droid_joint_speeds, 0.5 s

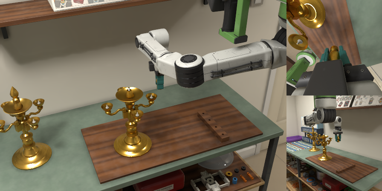R joints -85 82 91 85 -82 -88 -76, 728 335 257, 0 0 -100, 97 -24 0, 33. Torso joints 597. Base. Camera -475 847 1035, 79 -28 -54, -36 -93 -4

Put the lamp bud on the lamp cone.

[-0.19, 0.09, -0.38, -0.37, 0.01, -0.34, -0.66, 1.00, 0.000, 0.000, 0.000, 0.000]
